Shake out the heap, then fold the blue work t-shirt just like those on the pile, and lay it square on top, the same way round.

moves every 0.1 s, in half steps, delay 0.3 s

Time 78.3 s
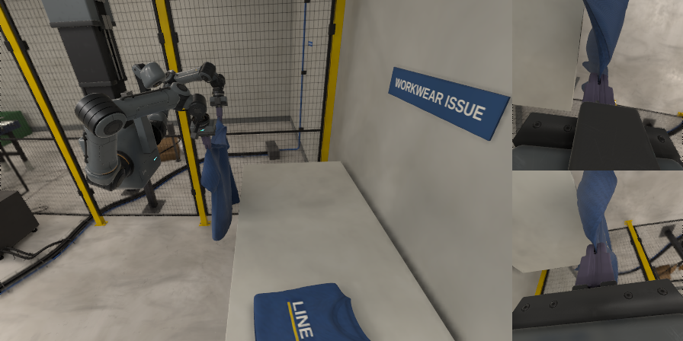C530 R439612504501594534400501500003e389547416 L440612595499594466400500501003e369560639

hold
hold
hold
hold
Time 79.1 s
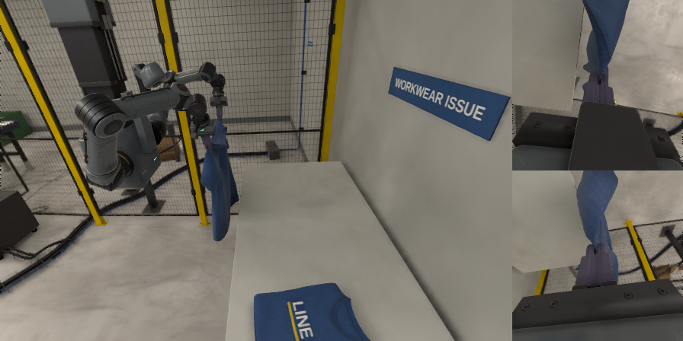C530 R439612504501594534400501500003e389547416 L440612595499594466400500501003e369560639

hold
hold
hold
hold
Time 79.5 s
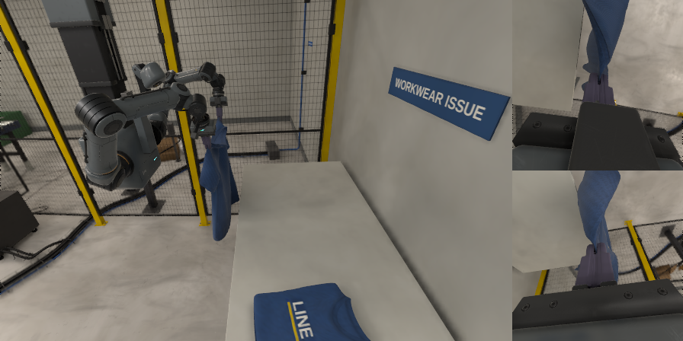C530 R439612504501594534400501500003e389547416 L440612595499594466400500501003e369560639

hold
hold
hold
hold
hold
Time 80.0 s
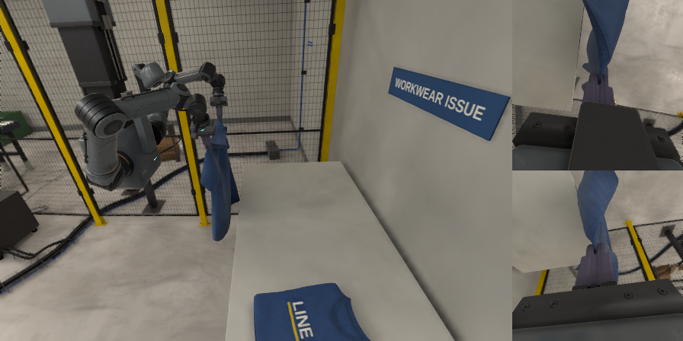C530 R439612504501594534400501500003e389547416 L440612595499594466400500501003e369560639

hold
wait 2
R500496500 L500496500
R500488500e500488498 L500486500e502488500
R500476500e502476498 L500476500e502476502
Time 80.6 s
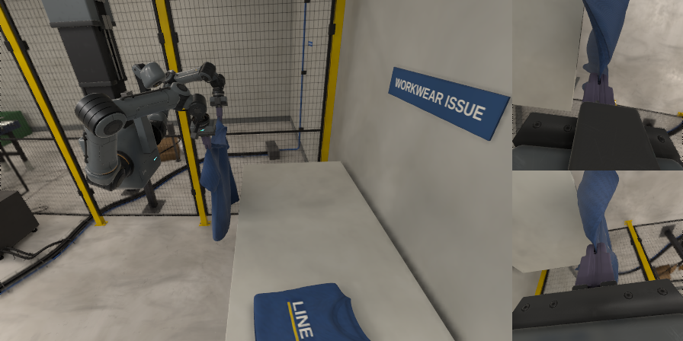C530 R439612504501594534400501500003e389547416 L440612595499594466400500501003e369560639

R502468500e502466498 L502470500e500468502
R502462500e500462498 L500462500e500462500
R500454500e498458500 L500452500e500456496
R500448500e496456500 L500448500e500452494
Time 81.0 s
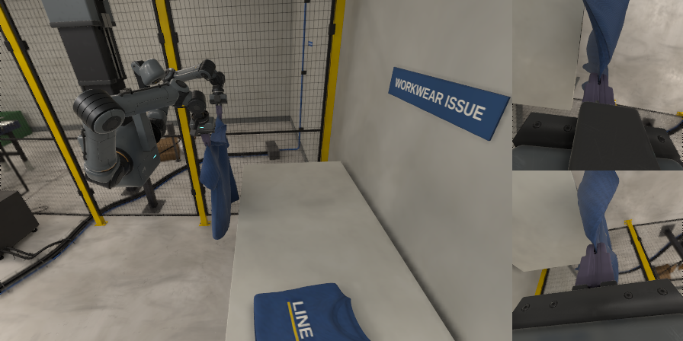C530 R439607504501594534400501500003e389542416 L440607595499594466400500501003e369555639

R500454500e498458500 L500454500e500456498
R500460500e500460498 L500460500e500460500
R500462500e500460498 L500462500e500462500
R500460500e498460498 L500460500e500460500
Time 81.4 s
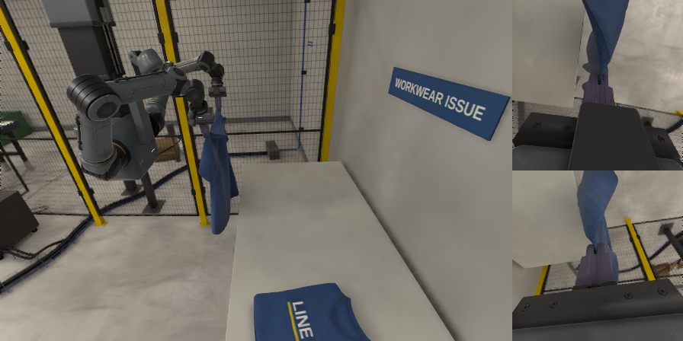C530 R439597504501594534400501500003e389533416 L440596594499594466400500501003e369545638

R500458500e498460500 L500458500e500460500
R500460500e500460500 L500460500e502460500
R502460500e500460498 L502460500e502460500
R502460500e500460498 L500460500e500460500
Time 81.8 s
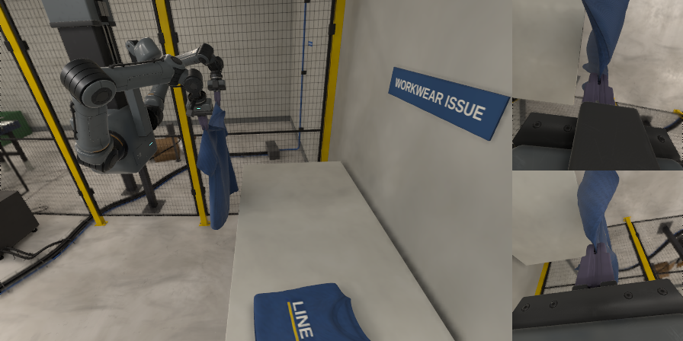C530 R439588504501594534400501500003e389524416 L440587594499594466400500501003e369536638

R500458500e500460498 L500460500e500460500
R500462500e500460498 L500462502e500460500
R500462500e500460498 L500460502e500460500
R500460500e500460498 L500458500e500460500
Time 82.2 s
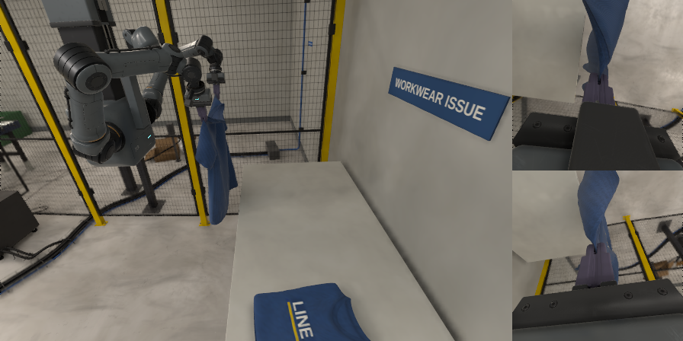C530 R439578504501594534400501500003e389515416 L440578594499594466400500501003e369527638

R500458500e500460498 L500458500e500460500
R500460500e500460498 L500460500e500460500
R500460500e500460500 L500460500e500460500
R500460500e498460500 L500460500e500460500
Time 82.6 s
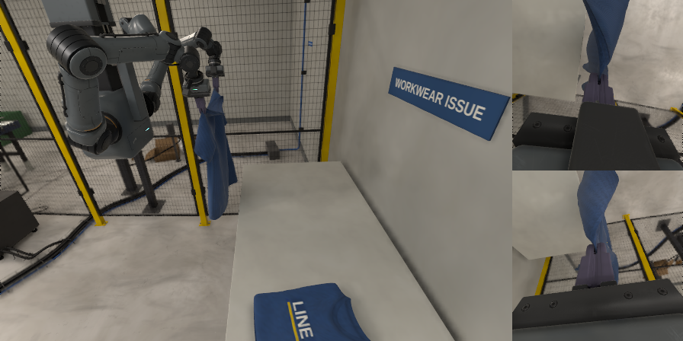C530 R439570504501594534400501500003e389506416 L440569595499594466400500501003e369518638

R500460500e500460500 L500460500e502462500
R500462500e500462498 L500462500e502462500
R500462500e500462498 L500462500e500462500
R500464500e500462498 L500464500e500462502
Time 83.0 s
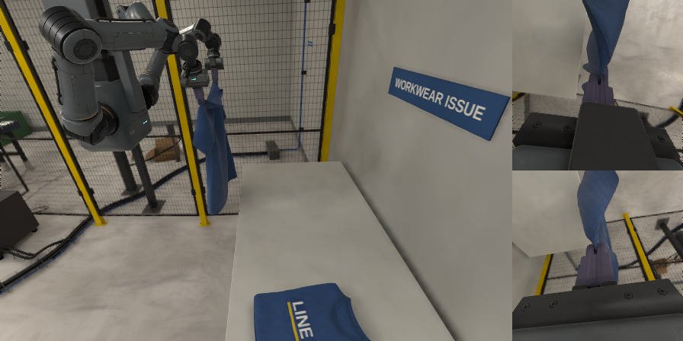C530 R439561504501594534400501500003e389497416 L440560595499594466400500501003e369510638

R500472500e504464498 L500472500e500466506
R500482500e504474498 L500484500e500478506
R500492500e500490498 L500492500
Re498500500
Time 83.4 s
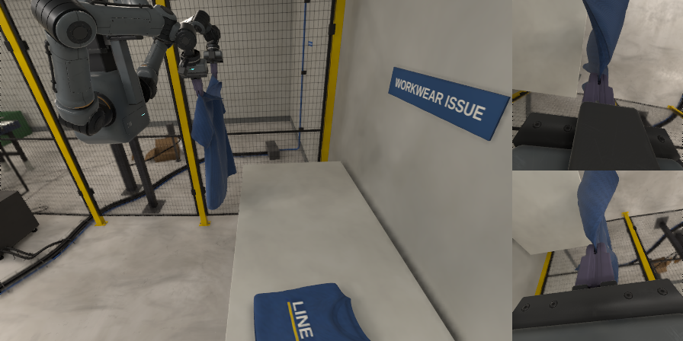C530 R439553504501594534400501501003e389488416 L440553595499594466400500501003e369501639

hold
hold
hold
hold
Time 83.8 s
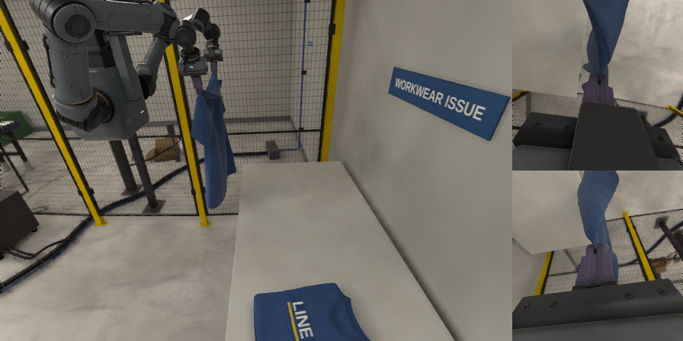C530 R439552504501594534400501500003e389487416 L440552595499594466400500501003e369500639

R501508490502500502500 L501510508
R502516478 L501520516498498500500
R500520478 L499524518
R499536484 L497538516
R493622491e535534483 L489620513
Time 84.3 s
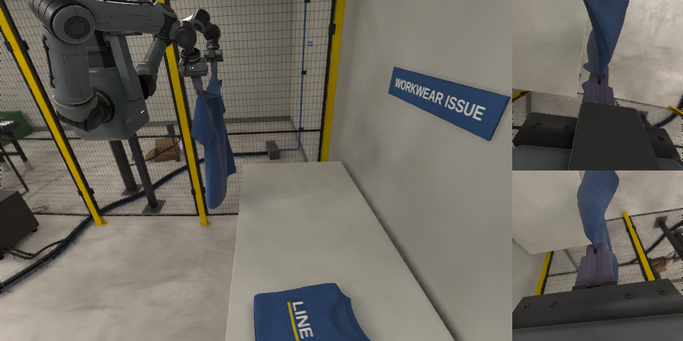C530 R439554501500594535400500500003e390489414 L440554596500594466400500500003e369502640

R486702497e567556489 L482700505
R482652501 L484652497
R492542501 L496542498
R510424499 L508424501
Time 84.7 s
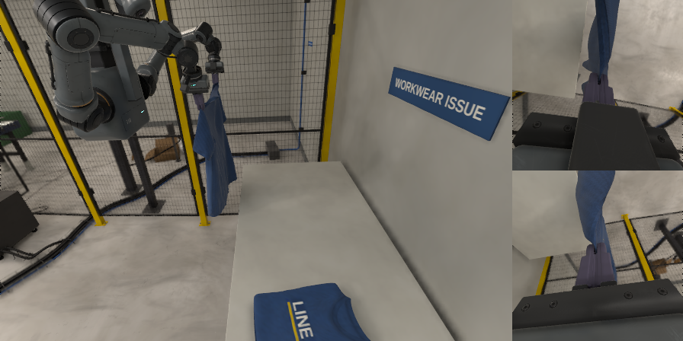C530 R438580499499594534400499500003e398496411 L438580599499594465400499500003e369519651

R516338499e440450507 L514336501e502400452
R514330499e439446517 L518330497e496378432
R506406500 L510406495e496424454
R498516500 L496516500
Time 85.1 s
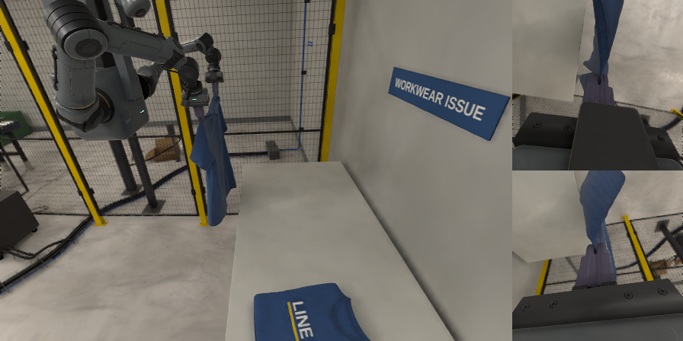C530 R439569499500594535400500501003e393493410 L439569599500594465400500500003e369514648

R490642503e549542488 L486642503
R482696501e569560490 L482694501
R484622499e544540496 L488620497
R498508500e502502498 L500506500
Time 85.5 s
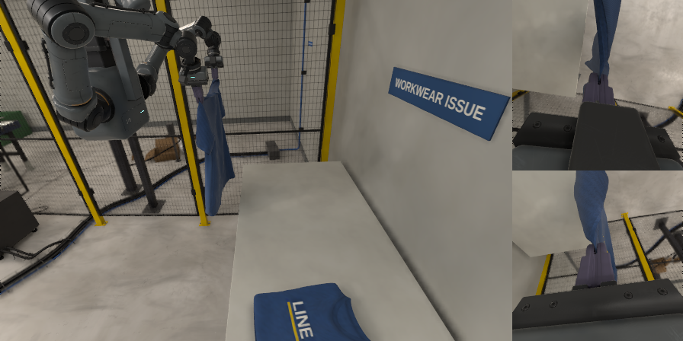C530 R439571499500594534400500500003e395493411 L439571599499594466400499500003e369514648

R512396499e460466501 L510396503
R518322499e437446509 L516322501e499384442
R512350499e449456514 L516350495e497390436
R502434500 L508434495
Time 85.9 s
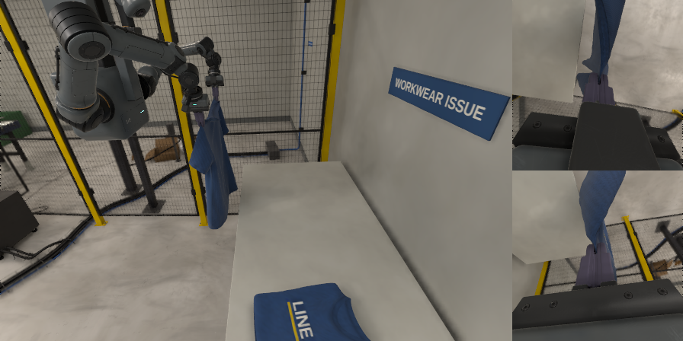C530 R438576499500594535400500500003e396495410 L438577599500594465400500500003e369519651

R494558500 L492558503
R488676501e563552487 L484676505
R482684501e564554493 L482682499
R488592501 L490590497
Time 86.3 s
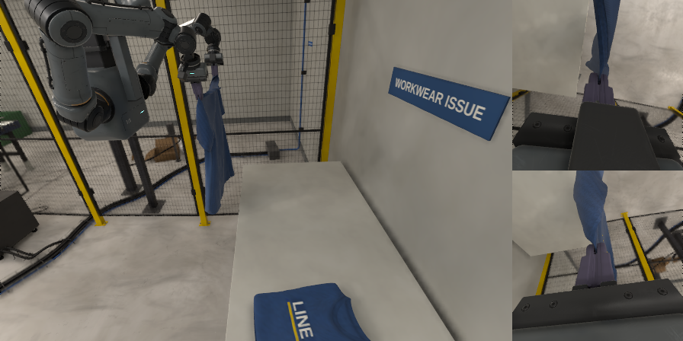C530 R439563499500594534400500500003e392491411 L440563599500594466400500500003e369508645

R504496500 L504492502e508514503
R516430499 L516426501e517476487
R516402499 L518402499e512442473
R508402499 L508404499e497424464
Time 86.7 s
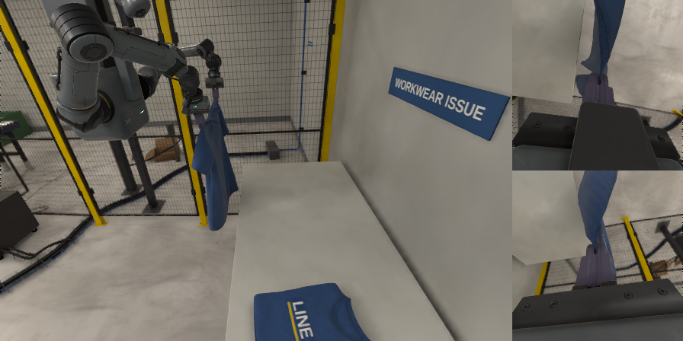C530 R437585499500594535400500500003e399498410 L438585599500594465400500500003e370525653

R502430500 L500430502e490440471
R500468500 L500468500
hold
L500500500
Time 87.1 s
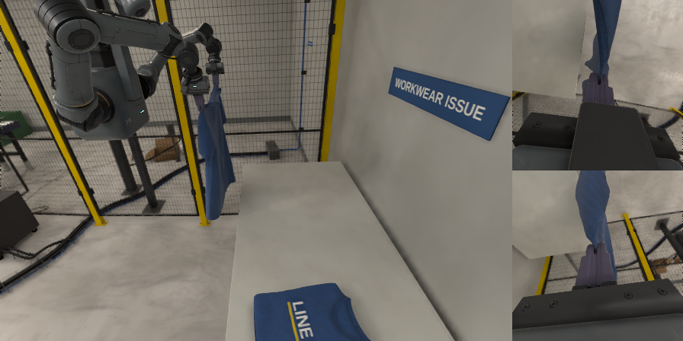C530 R439565499500594535400500500003e392492411 L440565599500594466400500500003e370511646

hold
hold
hold
hold
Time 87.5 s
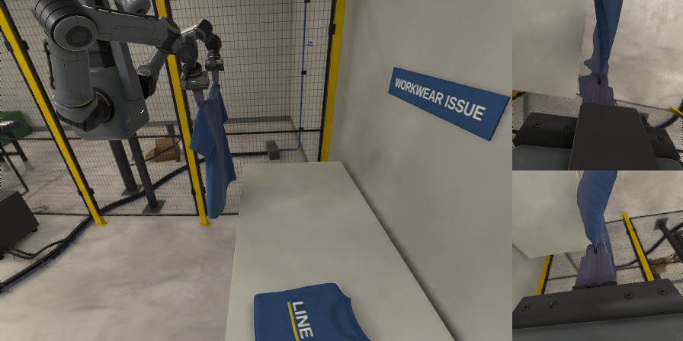C530 R439564499500594535400500500003e392492411 L440564599500594465400500500003e370511646

hold
hold
hold
hold
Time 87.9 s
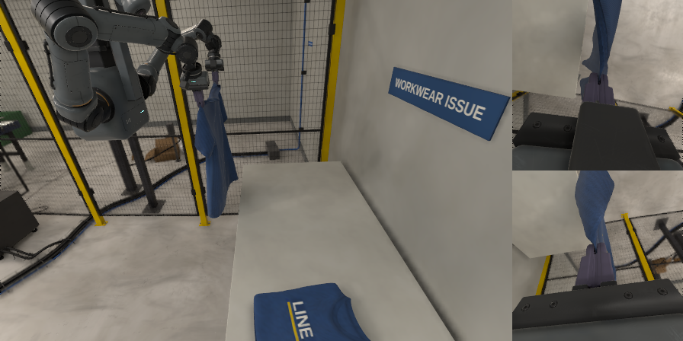C530 R439564499500594535400500500003e392492411 L440564599500594465400500500003e370511646

hold
hold
hold
hold
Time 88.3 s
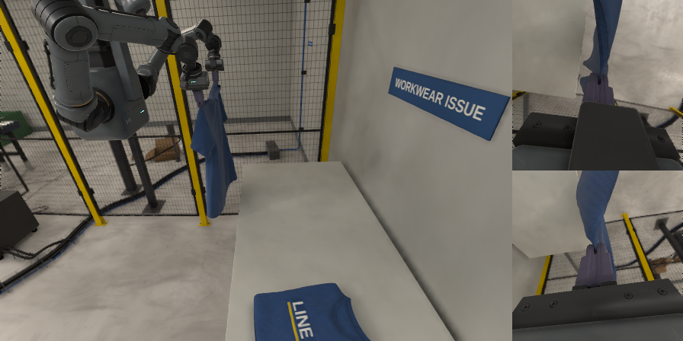C530 R439564499500594535400500500003e392492411 L440564599500594465400500500003e370511646

hold
hold
hold
hold
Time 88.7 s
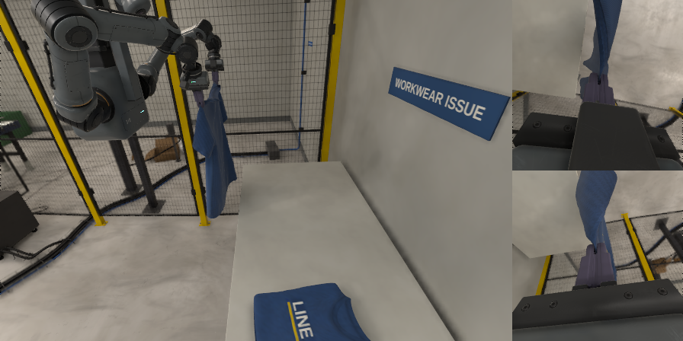C530 R439564499500594535400500500003e392492411 L440564599500594465400500500003e370511646

hold
hold
hold
hold
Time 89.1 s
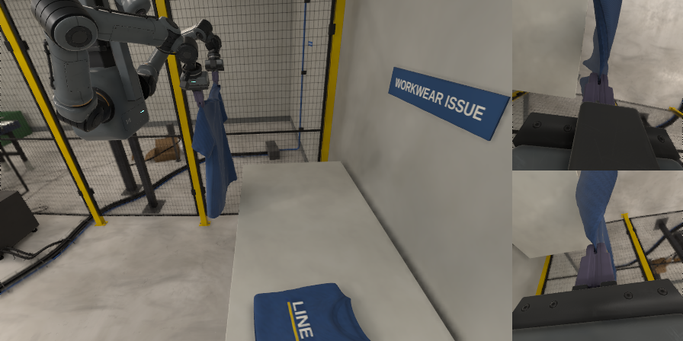C530 R439564499500594535400500500003e392492411 L440564599500594465400500500003e370511646

hold
hold
hold
hold
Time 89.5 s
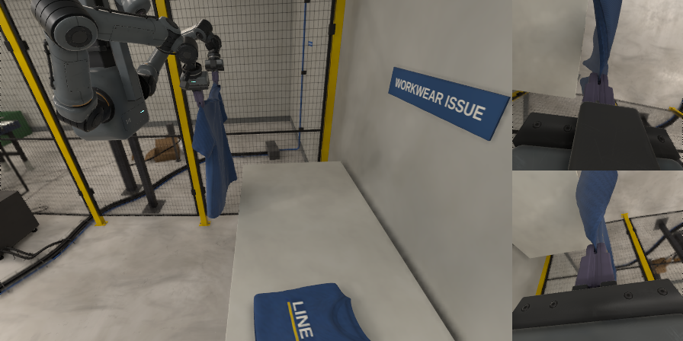C530 R439564499500594535400500500003e392492411 L440564599500594465400500500003e370511646

hold
hold
hold
hold
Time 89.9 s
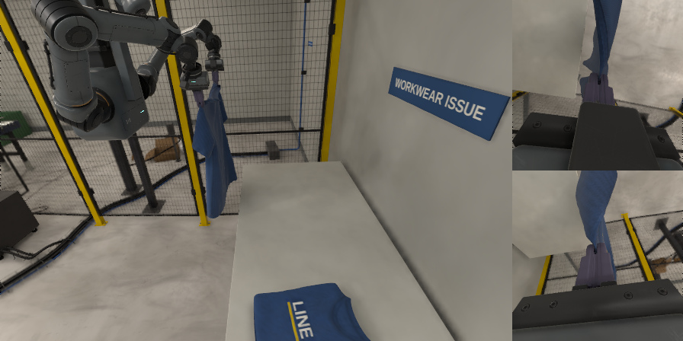C530 R439564499500594535400500500003e392492411 L440564599500594465400500500003e370511646

hold
hold
hold
R521500488496496496500 L507500487500496500500
R544500476489492493500 L514500473500492500500
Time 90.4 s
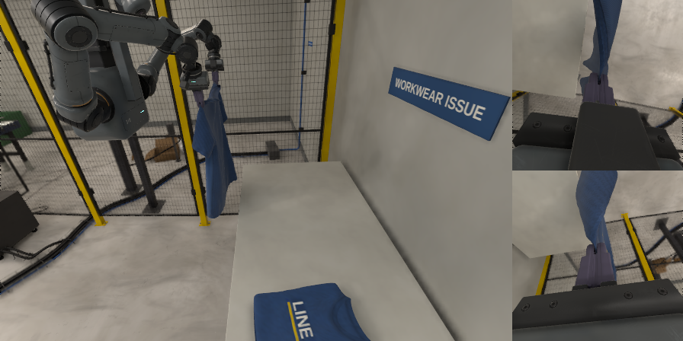C530 R439564499500594535400500500003e392492411 L440564599500594465400500500003e370511646

R558500469487490489500 L517500466500488500500e522508498
R565500465487488487500e514496527 L519500462500486500500
R571500462485488487500e520500526 L521500458500486500500
R577500460485486485500e524502528 L524498454500484498500
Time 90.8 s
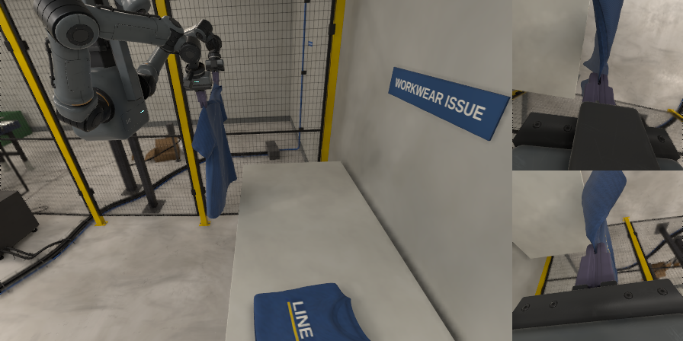C530 R446564496502595530400503496003e393489416 L442564595501594466400500496003e373511645

R583500457484486481500e523502530 L526500450500482498500
R589502455482486481500e526508528 L526502446498482500500e535502487
R595500454482484479500e534514525 L529500439498482500500e541500483
R598500452482484477500e532516521 L531500437500480500500
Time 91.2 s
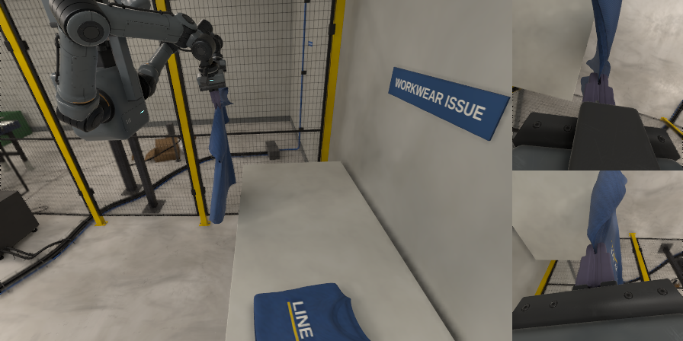C530 R462565487510597520402513485003e398490422 L447565585505594467401500484003e378509643

R600502452484486475500e532520518 L533500433500478500500
R605502453484486475500e537532509 L534500429498478498500
R606500451486486473500e537536505 L534498425498478498500
R607500453488486473500e532534501 L536498425500478500500
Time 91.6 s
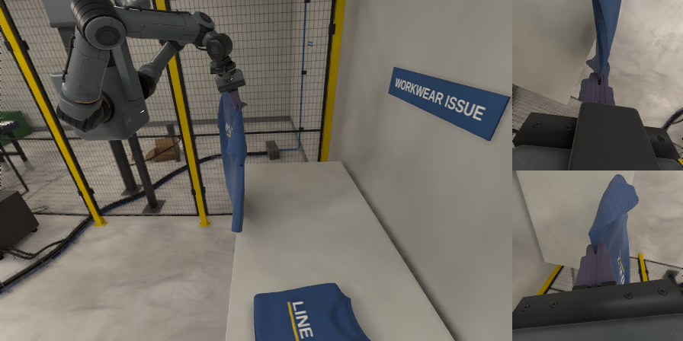C530 R484565477523597510408525471003e405494427 L454565571510594468405499470003e387507637

R607500455488486471500e530536500 L538500423500478500500
R607500457490488471500e532540497 L538500421500478498500
R603502460492488471500e532542497 L538502421500478498500
R601500462492488471500e528540498 L540500421500478500500
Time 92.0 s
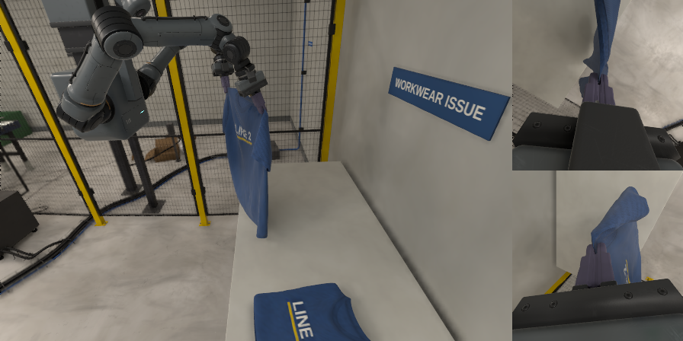C530 R507565467540591503418538458003e414502429 L462565555515594470411499454003e397503626

R599500462494490472500e528546498 L538500421500478500500
R595498464498492472500e528546500 L538498423500480498500
R590500469498492474500 L536500427500480498500
R584500471498494476500 L534500429498482500500
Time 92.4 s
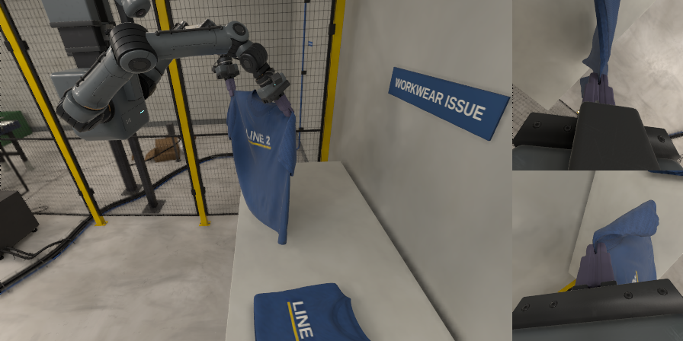C530 R530566458558581502431550448003e421512429 L470565537520594473420499439003e407499610

R578500474500494476500 L535500433500482500500
R574498476502494478500 L535500437500484498500
R566498479502496480500 L531500439500486498500
R561500481503496482500 L528498446500486500500
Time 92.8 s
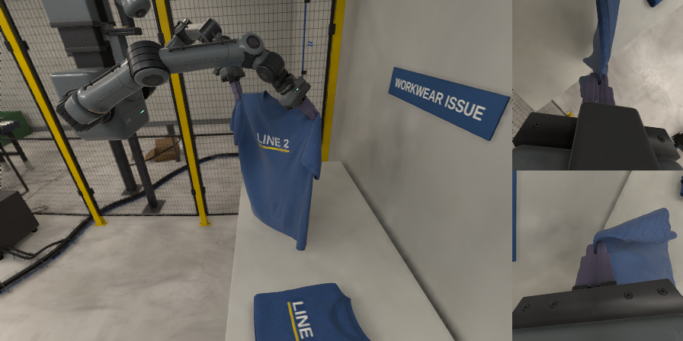C530 R549566451571570504444560444003e426521433 L479566520523594476430499428003e415499593

R555502482503496486500e524558548 L524500452500488500500e507502439
R545500484503498488500e523570560 L521500460500490498500e502500448
R526496494e513550541 L512498477500494498500
R508498499500500496500e505518514
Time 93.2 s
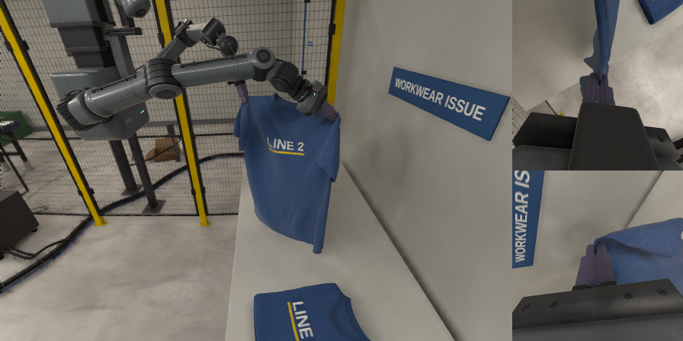C530 R563566446580560508454568443003e432534442 L485566507526594479439499421003e418500578

hold
hold
hold
R502498500
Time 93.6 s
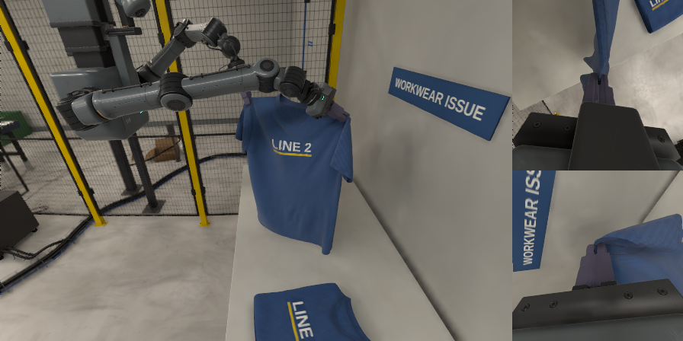C530 R568566445582556509458571443003e434540447 L488566503528594480442500419003e418500574

L500498502
hold
hold
hold
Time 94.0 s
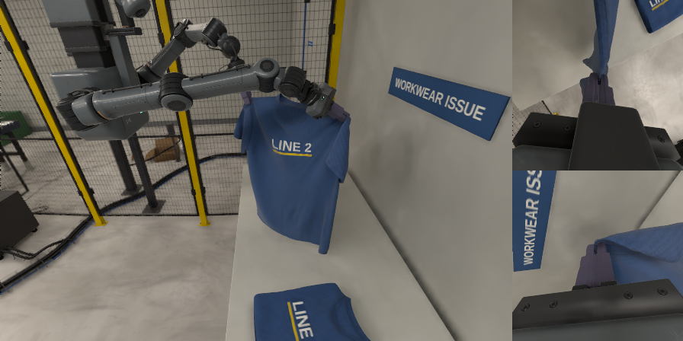C530 R568566445582556509458571443003e434541448 L488566503528594480441500419003e418500574

hold
hold
hold
hold
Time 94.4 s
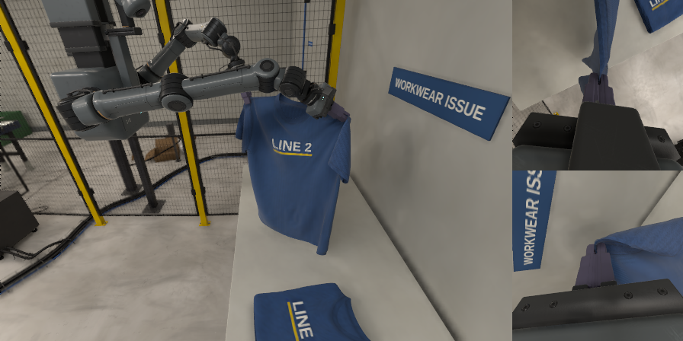C530 R568566445582556509458571443003e434541448 L488565503528594480441500419003e418500574

hold
hold
hold
hold
